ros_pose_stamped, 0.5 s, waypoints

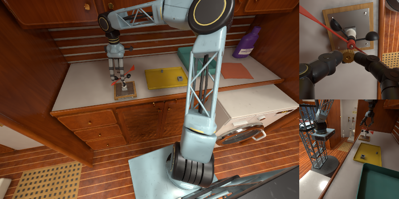R 707 155 1113, 0 1 -100, -95 32 0, 18, tips 0 -23 175, 30 96 176, 0 18 178, -30 95 176. Base. Camera 13 179 1593, 60 -20 -77, -32 -95 0
pose: {position: {x: 0.7066, y: 0.1553, z: 1.1135}, orientation: {x: -0.585, y: 0.811, z: 0.003, w: 0.002}}
gripper: {position: 0.0177}
thumb: {thumb_x: 0.0000, thumb_y: -0.0230, thumb_z: 0.1753}
index: {index_x: 0.0303, index_y: 0.0957, index_z: 0.1761}
middle: {middle_x: 0.0000, middle_y: 0.0180, middle_z: 0.1776}
ring: {ring_x: -0.0303, ring_y: 0.0950, ring_z: 0.1762}
base: {forward: 0.0000, left: 0.0000, turn_left: 0.000}

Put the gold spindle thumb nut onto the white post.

pose: {position: {x: 0.7009, y: 0.1648, z: 1.1115}, orientation: {x: -0.623, y: 0.782, z: 0.003, w: 0.003}}
gripper: {position: 0.0029}
thumb: {thumb_x: 0.0000, thumb_y: -0.0027, thumb_z: 0.1670}
index: {index_x: 0.0303, index_y: 0.0956, index_z: 0.1762}
middle: {middle_x: 0.0000, middle_y: -0.0120, middle_z: 0.1626}
ring: {ring_x: -0.0303, ring_y: 0.0949, ring_z: 0.1763}
base: {forward: -0.0001, left: 0.0000, turn_left: 0.000}
